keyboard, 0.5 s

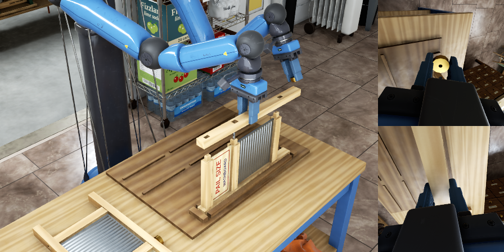R 163 782 1197, 2 100 -3, 67 -4 -74, 30. L 355 818 1499, 33 88 -34, 48 -47 -74, 29. Base. Camera 1055, -1 56 83, 100 1 0

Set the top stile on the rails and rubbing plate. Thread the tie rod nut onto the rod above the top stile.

R> a1 f7 i2 q2 j1 x10 L> x10
